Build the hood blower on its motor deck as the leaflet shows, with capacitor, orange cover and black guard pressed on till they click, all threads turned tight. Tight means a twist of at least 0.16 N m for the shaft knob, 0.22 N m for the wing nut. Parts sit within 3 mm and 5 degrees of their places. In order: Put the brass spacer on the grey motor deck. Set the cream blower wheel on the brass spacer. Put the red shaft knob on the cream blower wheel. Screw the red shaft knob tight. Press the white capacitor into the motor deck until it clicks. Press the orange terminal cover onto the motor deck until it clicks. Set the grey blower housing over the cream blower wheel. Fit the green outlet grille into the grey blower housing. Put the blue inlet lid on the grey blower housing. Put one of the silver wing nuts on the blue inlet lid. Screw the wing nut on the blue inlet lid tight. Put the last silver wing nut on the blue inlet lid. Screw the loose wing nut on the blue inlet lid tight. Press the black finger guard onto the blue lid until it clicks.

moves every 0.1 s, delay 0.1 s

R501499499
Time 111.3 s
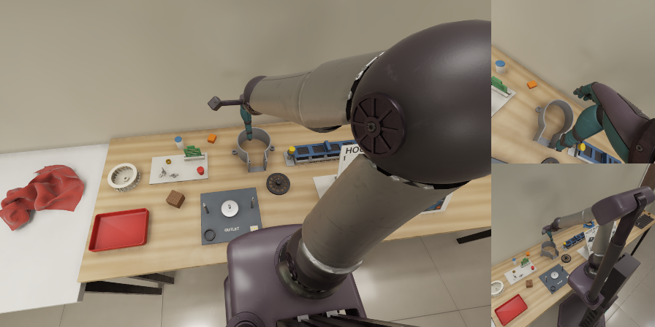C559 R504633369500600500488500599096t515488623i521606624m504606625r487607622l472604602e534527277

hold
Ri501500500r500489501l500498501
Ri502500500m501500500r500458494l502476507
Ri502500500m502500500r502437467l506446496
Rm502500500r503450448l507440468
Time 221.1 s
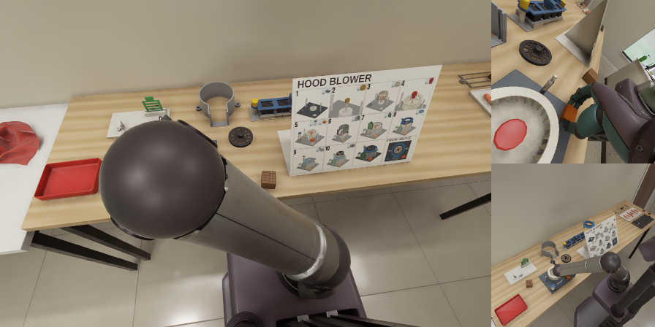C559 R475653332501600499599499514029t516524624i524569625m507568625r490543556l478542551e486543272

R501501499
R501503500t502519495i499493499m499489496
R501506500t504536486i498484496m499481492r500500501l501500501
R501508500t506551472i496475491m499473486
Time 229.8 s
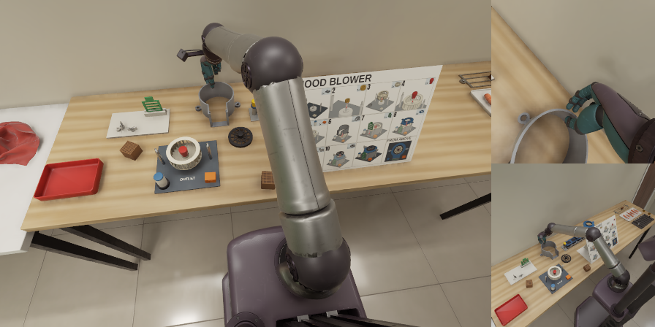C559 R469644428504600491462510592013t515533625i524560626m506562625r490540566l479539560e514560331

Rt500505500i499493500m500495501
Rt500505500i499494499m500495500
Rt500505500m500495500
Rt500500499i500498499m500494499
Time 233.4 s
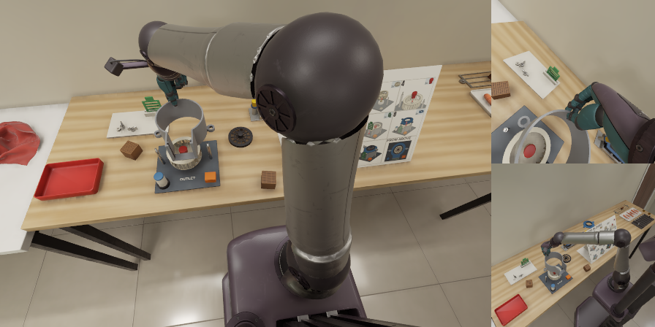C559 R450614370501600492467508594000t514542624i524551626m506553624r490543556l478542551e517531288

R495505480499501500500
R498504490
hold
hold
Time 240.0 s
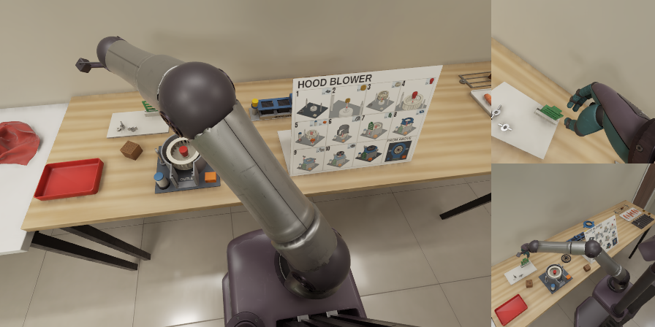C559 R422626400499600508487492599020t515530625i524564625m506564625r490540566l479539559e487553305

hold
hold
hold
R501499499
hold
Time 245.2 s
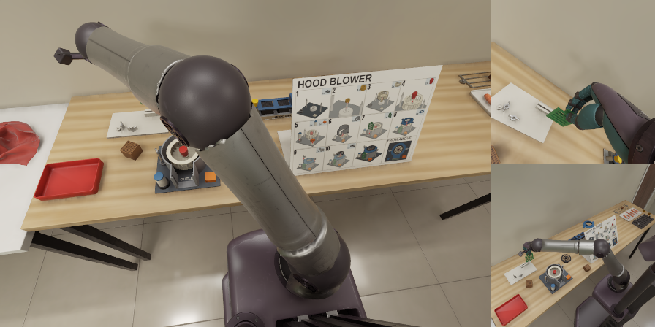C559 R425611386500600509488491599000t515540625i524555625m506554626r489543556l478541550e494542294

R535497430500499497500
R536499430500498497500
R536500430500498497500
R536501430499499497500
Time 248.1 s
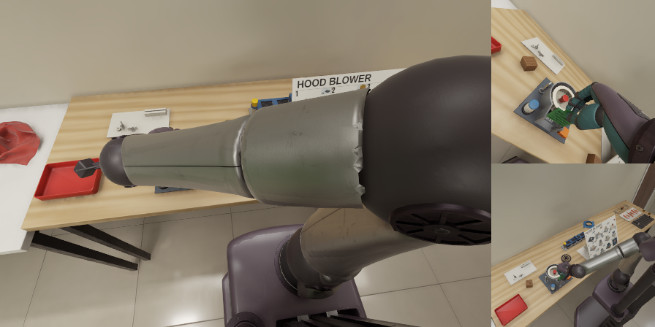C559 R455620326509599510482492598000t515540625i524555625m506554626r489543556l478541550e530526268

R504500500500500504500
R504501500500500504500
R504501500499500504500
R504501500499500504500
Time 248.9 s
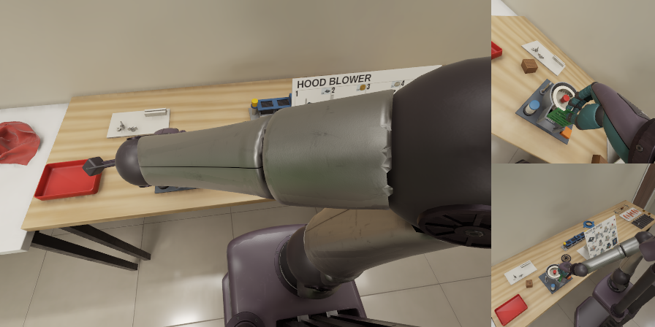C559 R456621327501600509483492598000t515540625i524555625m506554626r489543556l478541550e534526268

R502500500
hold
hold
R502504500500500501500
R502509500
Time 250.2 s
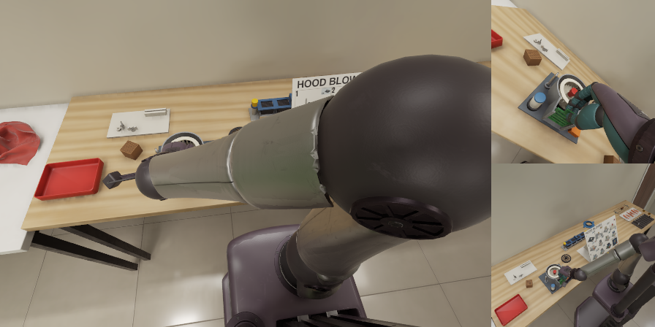C559 R457635327500600509483491598000t515540625i524555625m506554626r489543556l478541550e526527269

hold
R501503500
hold
hold
R501500500t501508498m500496499
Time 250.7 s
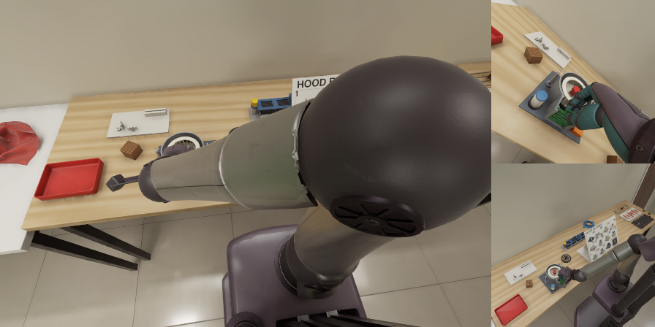C559 R457637327500600509483491598000t515540625i524555625m507554626r489543556l478541550e523527269

R501499500t500503499i500499499m500499499
Rt500499500i500501500m500501500
Rt500497500i500503500m500503500
Rt500495500i500505500m500505500
Rt500492499i500507500m500506499r500498504l501498502
Rt500495499i500503500r500499503l501498505
Rm500502500r500498507l500499504
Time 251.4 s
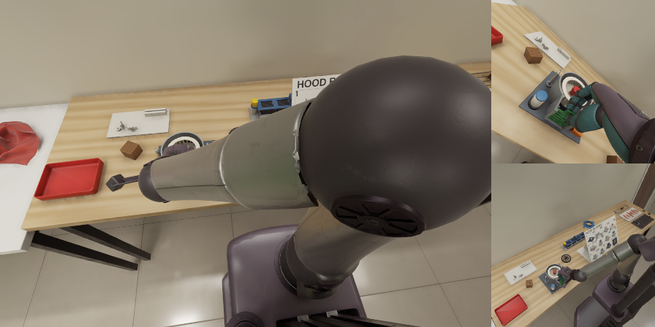C559 R457637327500600509483491598011t515534625i524560625m507559625r490543557l478541551e523527269

R501495500r500500504l500499506
R501487500r500500502
R501473500500498500500r500500502l501500504
R501459500500496500500
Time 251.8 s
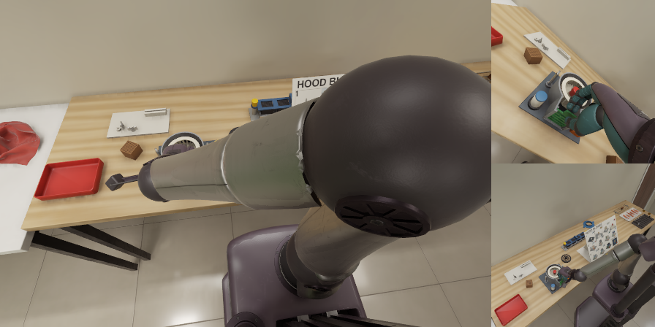C559 R457636327500600509483491598015t515532624i524561625m507562625r490541562l478539558e525527269

R501449500499487500500r500500502
R502446500497476500500r500500502
R502453500495466499500
R502465500495461499500r500499501
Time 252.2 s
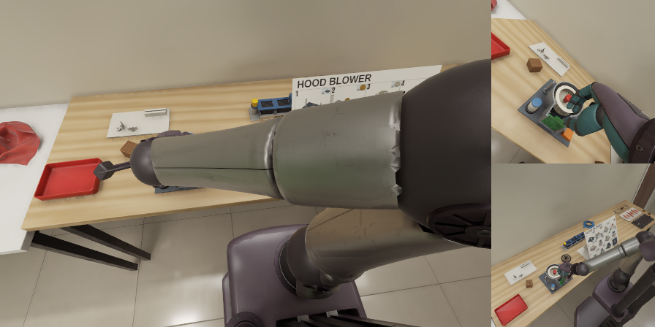C559 R457622327499600508471493595015t515532624i524561625m507561625r490541565l479539560e538526267

R501478501496461498500e526503499
R500488501497466499500e516502503
R500494501498472499500
R500497501499480499500
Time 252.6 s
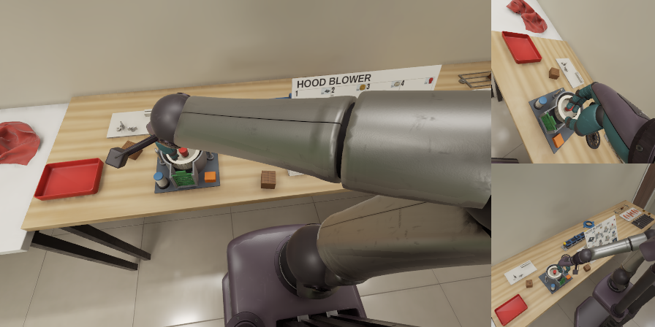C559 R457612327499600501434498576015t515532624i524561625m507561625r490540566l479539560e548527266

R501499500500486499500
hold
hold
hold
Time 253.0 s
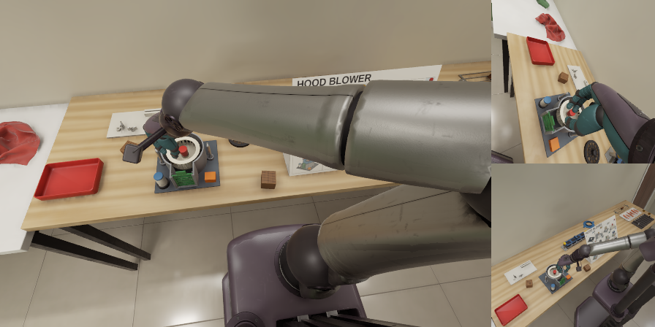C559 R457612327500600500421500562015t515532624i524561625m507561625r490540566l479539560e549527267

hold
hold
B500498500
R501499500 B500493500
B500485500
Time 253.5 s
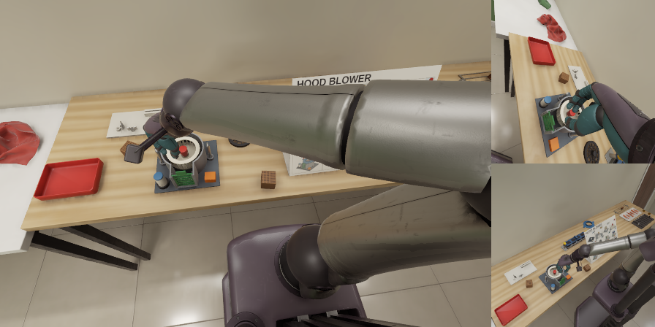C559 R457612327500600500421500561015t515532624i524561625m507561625r490540566l479539560e549527267

B500476500
B500468500
B500461500
B500455500
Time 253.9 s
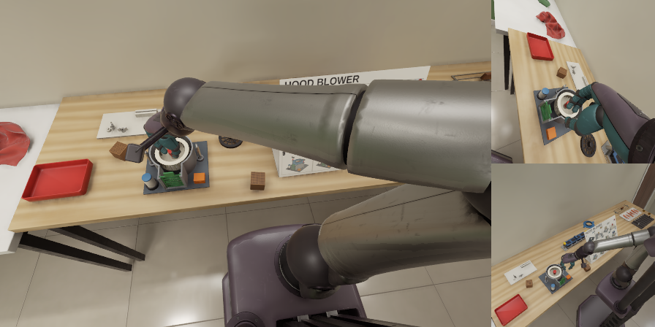C559 R457612327500600500421500561015t515532624i524561625m507561625r490540566l479539560e548527267

B500449499
B499443499
B499438500
B500434500
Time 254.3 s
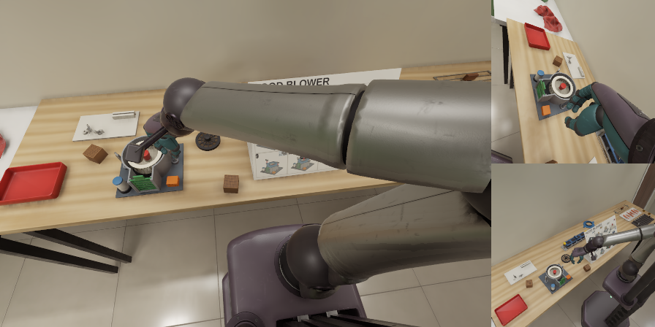C559 R457612327500600500421500561015t515532624i524561625m507561625r490540566l479539560e546527266

B500431500
B500428499
B500426500
B500425500
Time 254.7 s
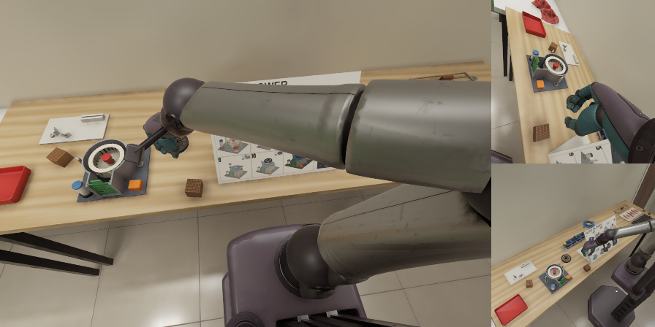C559 R457612327500600500421500561015t515532624i524561625m507561625r490540566l479539560e545527266

B499424500
B499424499
B500425499
B500428500
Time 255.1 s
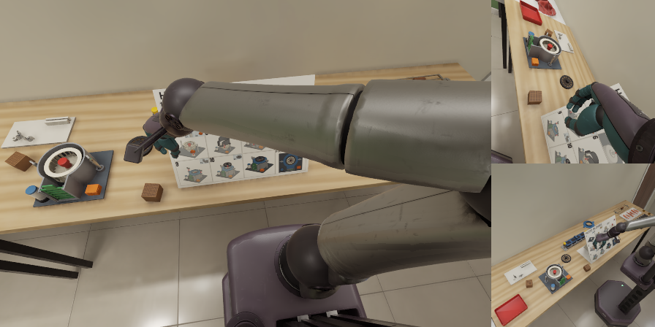C559 R457612327500600500421500561015t515532624i524561625m507561625r490540566l479539560e545527266

B500431500
B500434500
B500438499
B500443500
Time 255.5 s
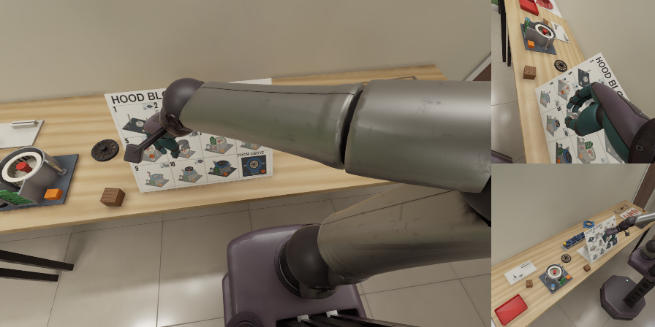C559 R457612327500600500421500561015t515532624i524561625m507561625r490540566l479539560e545527266

B499448500
B500454500
B500461499
B500469500
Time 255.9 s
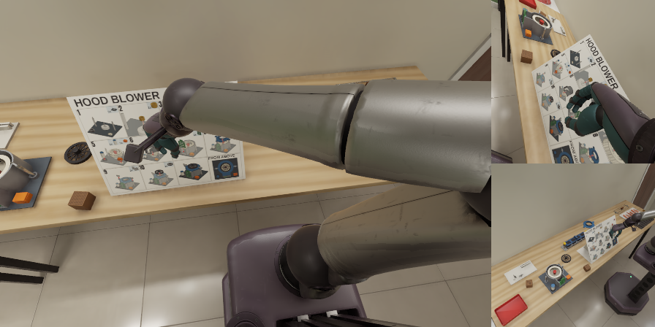C559 R456612327500600500421500561015t515532624i524561625m507561625r490540566l479539560e546527267

B499476500
B500483500
B500491500
hold
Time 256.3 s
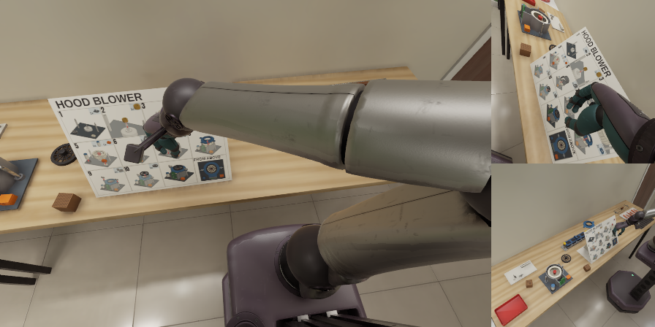C559 R456612327500600500421500561015t515532624i524561625m507561625r490540566l479539560e548527267

hold
hold
hold
hold
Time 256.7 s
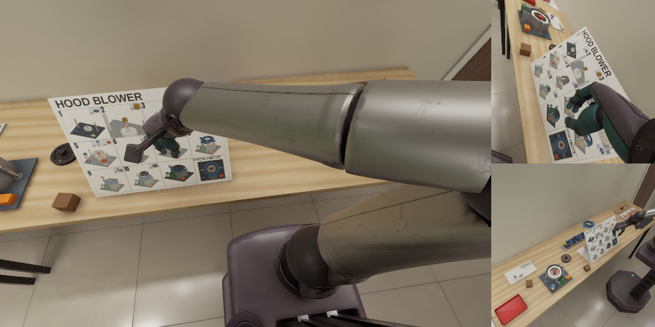C559 R457612327500600500421500561015t515532624i524561625m507561625r490540566l479539560e549527267

R502490500
R501480501
R502464506
R503453513500499500500t500493500i500507500m500507500
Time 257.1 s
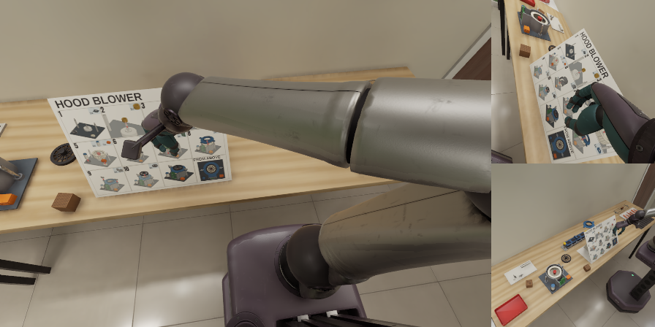C559 R457608327500600500421500561015t515532624i524561625m507561625r490540566l479539560e550527267

R505447527500498500500t500482500i500519500m500519500
R507448541500497500500t500471500i500529500m500529500
R509458554500496500500t500467500i499530501m500532500
R510469564500495500500
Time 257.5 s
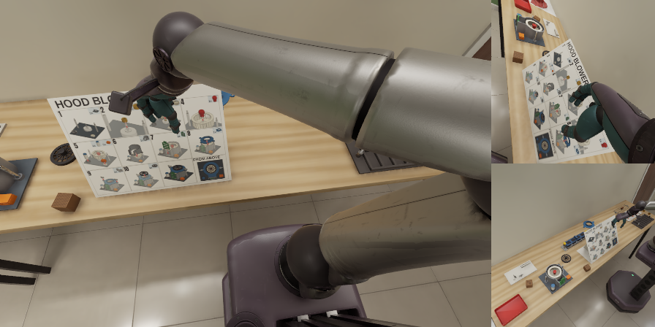C559 R458592336500600500420500559061t515509625i524585626m507585626r490540566l479539560e551527267

R511482570500494500500i500511499
R511490573500494500500i500504499
R511495574501494501500
R511498575501494501500e423517541
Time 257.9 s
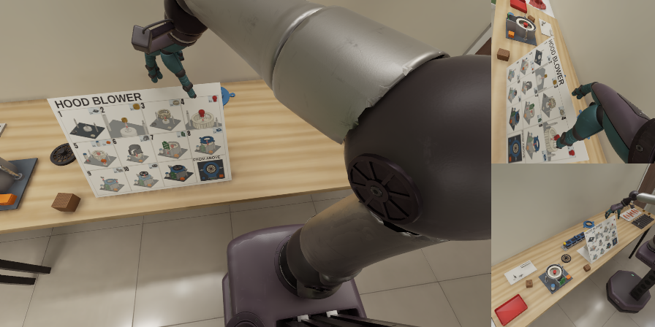C559 R461586359501600499416501555095t515492624i524601625m507601626r490540566l479539560e531526268

R512499575501494501500e436523554
R512500575500494500500e449528564
R512500574500494501500e464531571
R512502573500495501500e477535576
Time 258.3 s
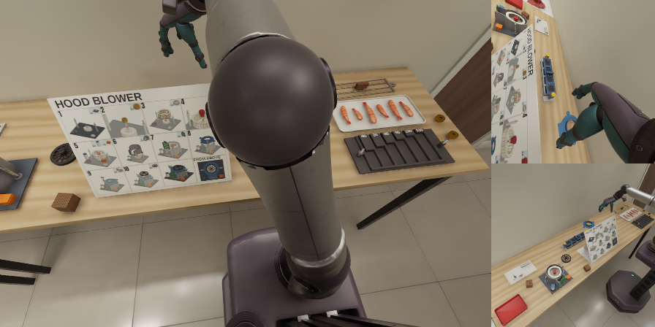C559 R465585384501600500413501549095t515492624i524602625m507601625r490540566l479539560e508533284

R512508572500495501500e488539577
R512517569500495500500e497544576
R511531562500495500500
R510544554501496501500
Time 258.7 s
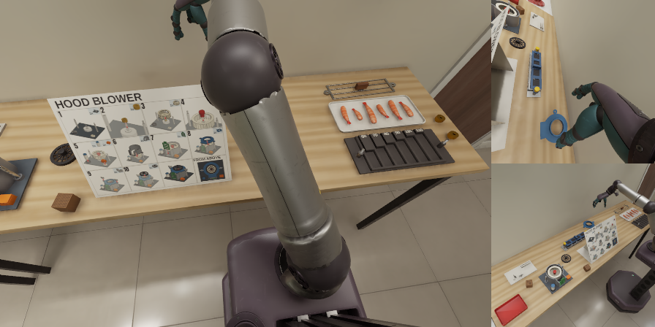C559 R468589407501600499410501543095t515492624i524602625m507601625r490540566l479539560e502545309

R508556543501497501500
R506563534501498501500
R504569524
R503571518500499500500e494528520
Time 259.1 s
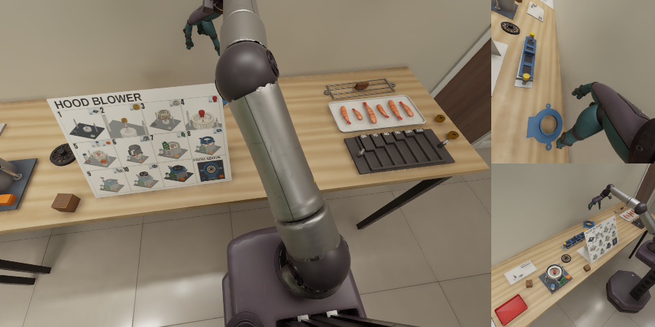C559 R470607422500600500408500540095t515492624i524602625m507601625r490540566l479539560e503558325

R504571512e492526516
R503569507501499500500e492524514
R502560504e494520511
R501549501e495516509
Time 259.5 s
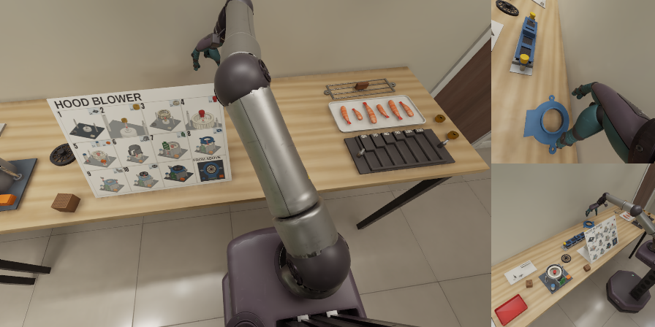C559 R471630426500600500408500539095t515492624i524602625m507601625r490540566l479539560e501566331

R501534500
R501522499
R501511499
hold
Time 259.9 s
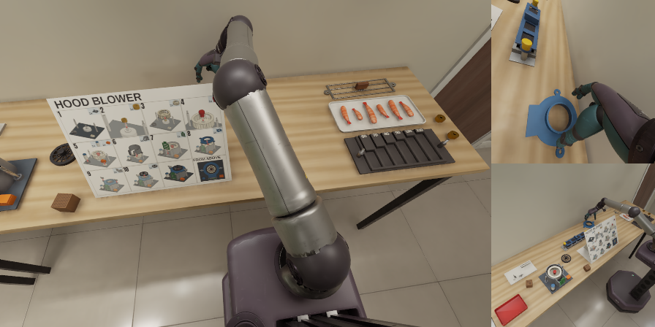C559 R471642427500600500408500539095t515492624i524602625m507601625r490540566l479539560e500570333

R502501499
hold
hold
hold
hold
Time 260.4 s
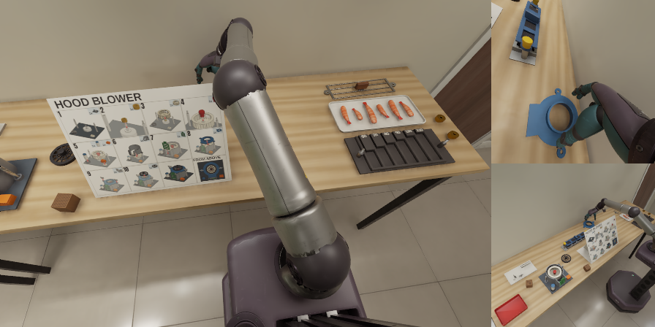C559 R471643427500600500408500539095t515492624i524602625m507601625r490540566l479539560e500571333

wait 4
R500505500
R500512501
R499521501499499500500
R499526502
R499526501
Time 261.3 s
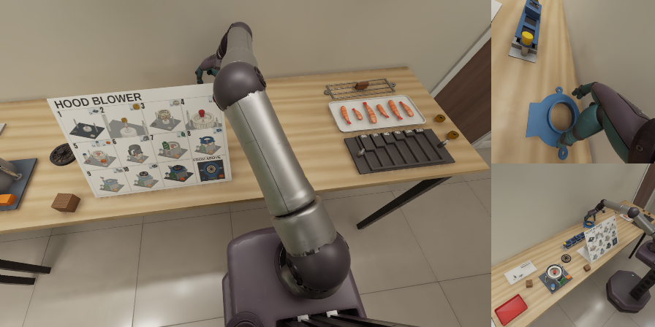C559 R471647427500600500408500538095t515492624i524602625m507601625r490540566l479539560e500572334

R500522500
R501516499
R501511499
R501506499
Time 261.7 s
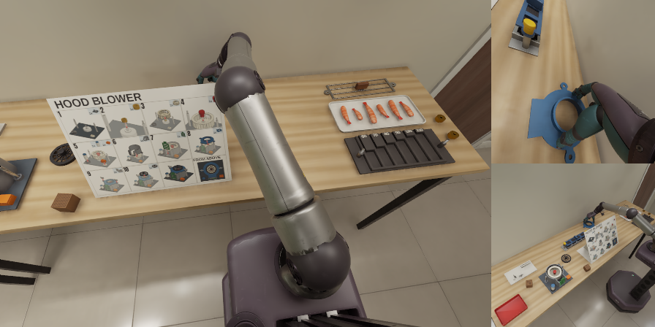C559 R470655427500600499407501538095t515492624i524602625m507601625r490540566l479539560e500576336

hold
hold
Rt500506500i500493500m499495500
Rt500510502i500495501m499498500
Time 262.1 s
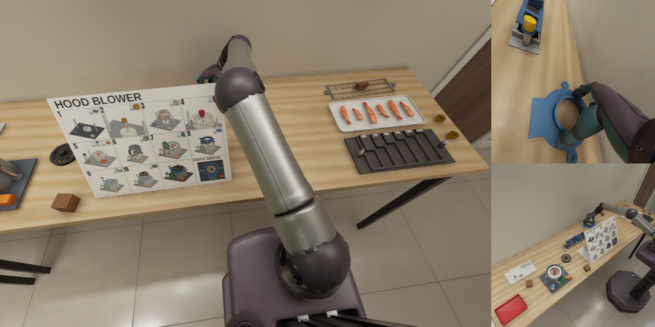C559 R470656427500600499407500538094t515492624i524601625m507601625r490540566l479539560e500577337

Rt500524503i500488502m500488500r500500498l500500498
Rt500503500i500496500m500495500r500500501l500499500
Rt500491498i500504499m500496500r500500501l500500501
Rt500513500i499494500m500491499r501500500l501500500
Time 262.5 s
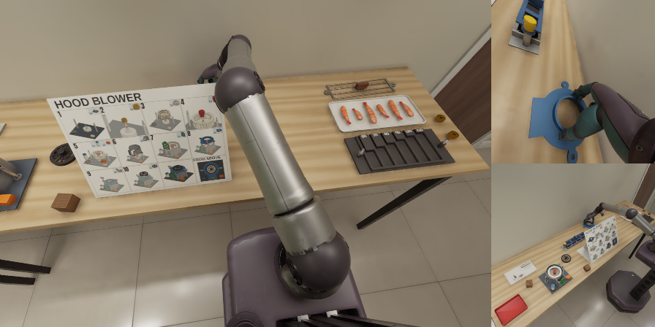C559 R470656427500600499407500538079t515500625i524594626m506594626r490540566l478539560e500577337

Rt502542496i499480501m500479497r500500497l501500497
Rt504561486i498469499m499471494l501500497
Rt504557486m499470493r500500497l501500497
R501496499t504556485i498471498m500468493r500500497l501500497
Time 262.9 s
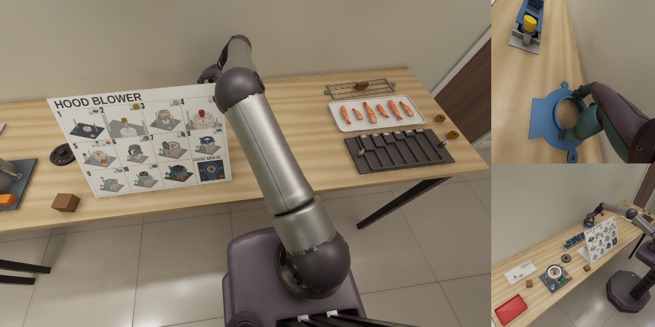C559 R470656427500600499407500538072t515505626i523592626m506592625r490540563l479539557e500577337

R501492499
R501486499r500500497l500500498e498498498
R501482499l500500498
R501483499r500501497
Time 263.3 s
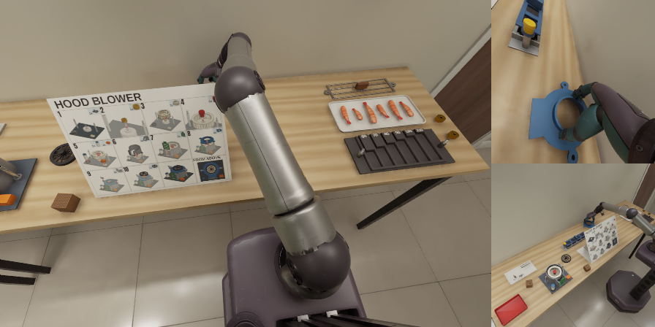C559 R470654427500600499407500538072t515505626i524592626m507592625r490540560l479539554e500576336

R501487499
R501492499l500501499
hold
Rr499501499l500501499
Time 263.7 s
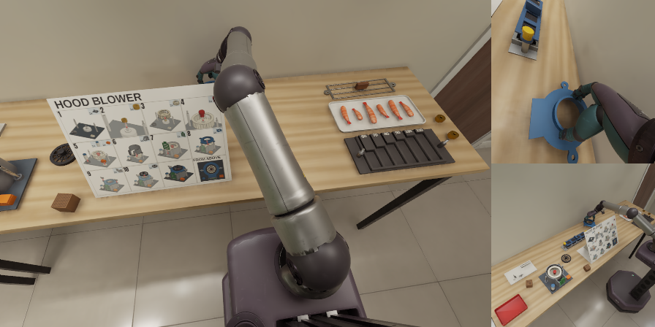C559 R470650427500600499407500538072t515505626i524592626m507592625r490541558l479540552e500575335

hold
hold
R501490499r500501499l500501499
R501479499
R502463499
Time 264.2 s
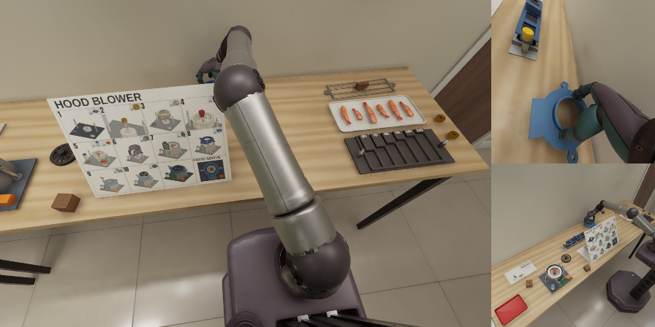C559 R470649427500600499407500538072t515505626i524592626m507592625r490542556l478541551e500574335

R503450498
R504438498e506484493
R505430497e508484493
R507427495e510484494
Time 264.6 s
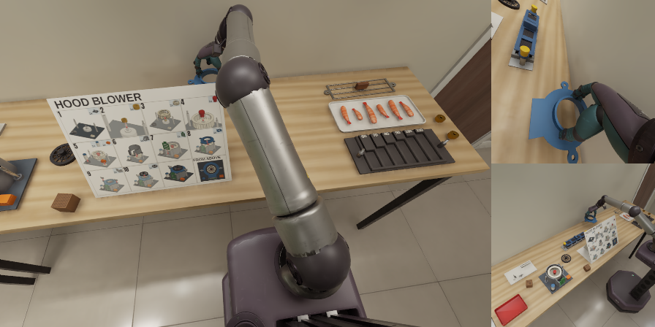C559 R471632427500600500407500538072t515505626i524592626m507592625r490542556l478541551e502569333

R509426494e513485496
R512426492e515485497
R514426490500499500500e517487498
R519428487e519486498
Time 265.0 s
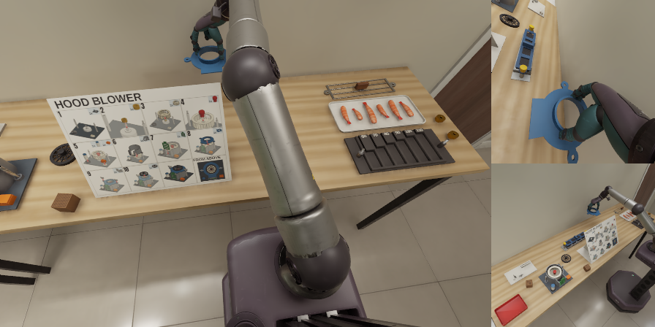C559 R473608426500600500407500538072t515505626i524592626m507592625r490542556l478541551e505564331

R524431484e521486497
R531436479e520481492
R539443474500499501500e519476486
R547456468
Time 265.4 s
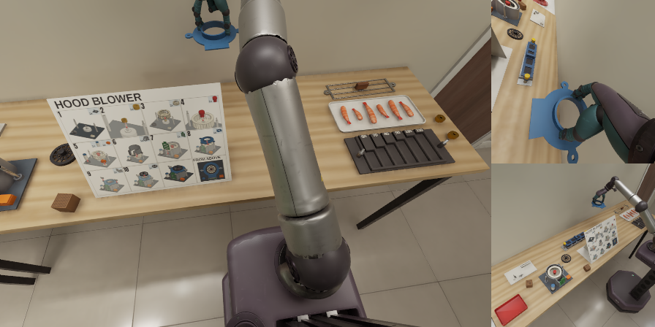C559 R481586420500600500407500537072t515505626i524592626m507592625r490542556l478541551e511558329

R555470463
R558483460499499500500
R558492460499498500500
R551497466
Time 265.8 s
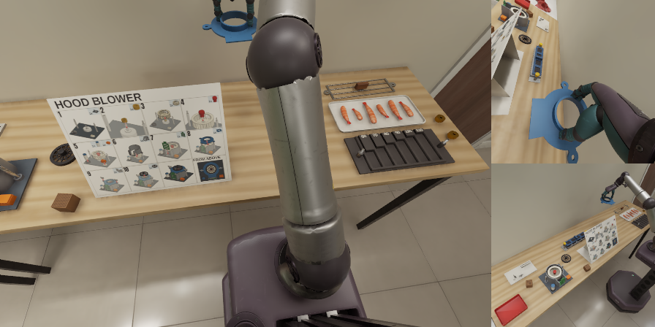C559 R498576409499600500407499536072t515505626i524592626m507592625r490542556l478541551e516547319

R542500472
R530500480
R520500486500499499500
R511499492
